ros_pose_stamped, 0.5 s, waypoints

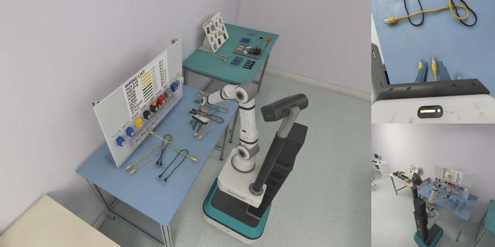R 446 -32 59, 11 46 -88, 97 -23 0, 27. Base. Camera -20 948 1254, 34 -60 -72, -87 -49 0
pose: {position: {x: 0.4459, y: -0.0318, z: 0.0590}, orientation: {x: -0.759, y: -0.603, z: -0.192, w: 0.153}}
gripper: {position: 0.0270}
base: {forward: 0.0000, left: 0.0000, turn_left: 0.000}

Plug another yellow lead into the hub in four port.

pose: {position: {x: 0.4474, y: -0.0317, z: 0.0320}, orientation: {x: -0.740, y: -0.628, z: -0.183, w: 0.157}}
base: {forward: -0.0001, left: 0.0000, turn_left: 0.000}
